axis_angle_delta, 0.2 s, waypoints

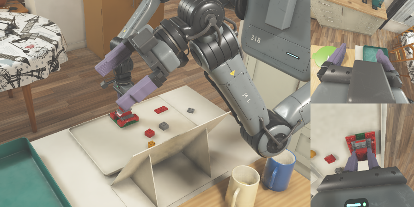R 263 -570 83, 0 0 -100, 1 -100 0, 30. L 659 52 639, 79 -20 -58, -12 -98 17, 94. Base. Camera 939 553 984, -50 -66 -56, -81 59 3

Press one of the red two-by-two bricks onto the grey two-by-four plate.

right position: 0.0 0.1 -0.3; rotation: -0.77 -0.47 0.42 0.2; gripper: 0.0
left position: 0.0 0.0 0.0; rotation: -0.02 1.00 -0.10 0.9
base: 0.0 -0.1 0.0
